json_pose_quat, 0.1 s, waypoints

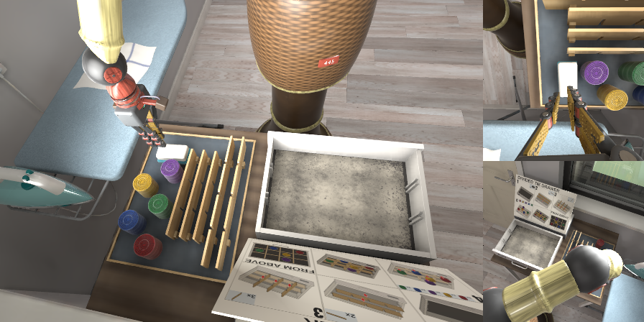R 277 -543 95, -2 1 -100, 94 -34 -2, 17. Camera 773 -332 728, -49 1 -87, 22 97 -11
{"arm": {"position": [0.277, -0.543, 0.095], "rotation": [0.008, -0.819, -0.573, 0.004], "gripper": 0.017}}

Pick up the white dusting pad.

{"arm": {"position": [0.278, -0.543, 0.095], "rotation": [0.009, -0.822, -0.569, 0.005], "gripper": 0.066}}
